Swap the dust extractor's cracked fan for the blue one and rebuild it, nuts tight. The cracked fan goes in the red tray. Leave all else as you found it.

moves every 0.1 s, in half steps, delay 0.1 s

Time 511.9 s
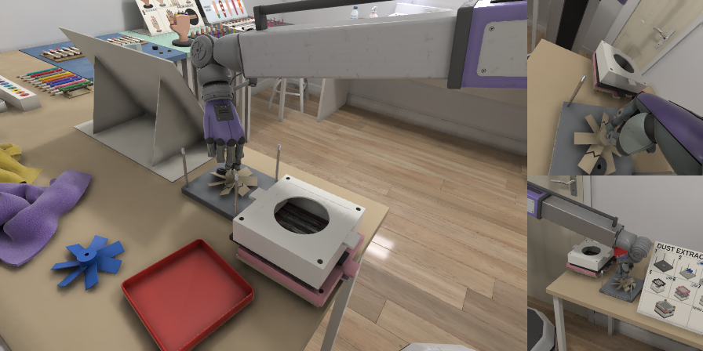C535 R487596396500600500531500405000t517544621i524553621m505544622r492530572l483531564e496540408

R503482501t499506497i499496498m500503499
R503488498t499509496i499494498m500500499r500500498l501500500
R502494499r500499496l501500498
Rt499501499i499498499m501503501l501500497
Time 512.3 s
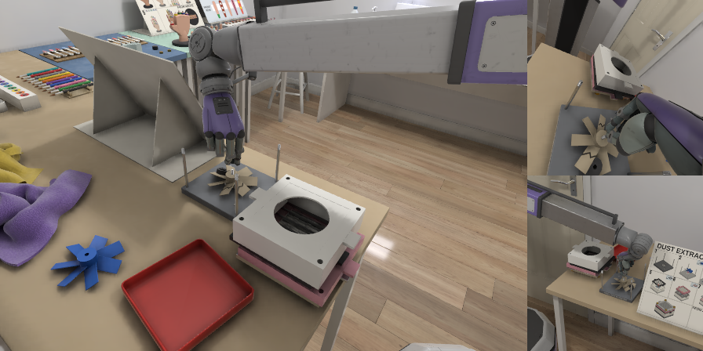C535 R487592396500600500531500405000t517545621i524553621m505546621r492530572l483531564e496537408

R503498501r500499496l501500498
Rm500503501r500500498l501500501
Rt498497500i500501500m500506502r500501500
Rt498487501i501510502m500516503r500501503l500500504
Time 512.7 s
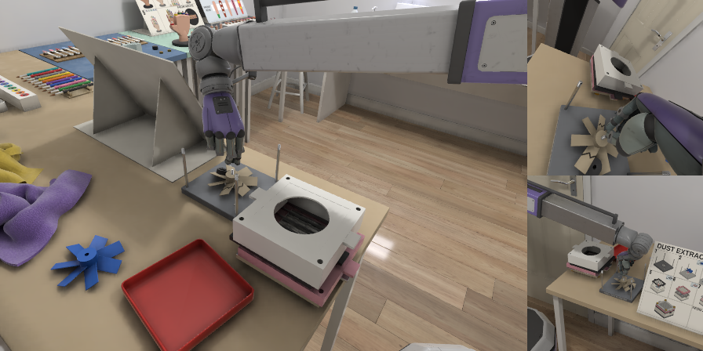C535 R487592396500600500531500405000t517545620i524554621m506547621r492529569l483531561e496537408

Rt498479502i502517503m500523503l499501508
Rt499479501i500517502m500522501r499501503
Rt500487500r499501503
Rt500495500i498504500m501505499r499501503
